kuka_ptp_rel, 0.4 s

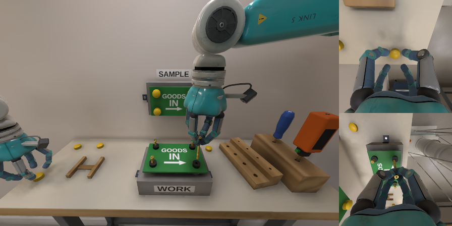R joints 81 35 -80 105 -94 82 132, 389 -73 176, -2 0 -100, -70 72 1, 0, tips 0 -5 123, 6 0 123, 0 8 124, -7 0 123. L joints 51 73 -80 96 -100 59 -99, 411 426 38, 1 0 -100, -71 -70 0, 40, tips 0 27 123, 27 0 123, 0 -27 123, -27 0 123. Torso joints 570. Base. Head 0 25. Camera 168 0 347, 91 0 -42, 0 -100 0

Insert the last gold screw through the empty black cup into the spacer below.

R: PTP_REL {A1 -1.75, A2 0.22, A3 0.37, A4 -1.96, A5 1.49, A6 -1.19, A7 -3.02}
R: SET_middle({middle_x 0.0, middle_y -1.7, middle_z -0.8})
L: GRIP(39.9)
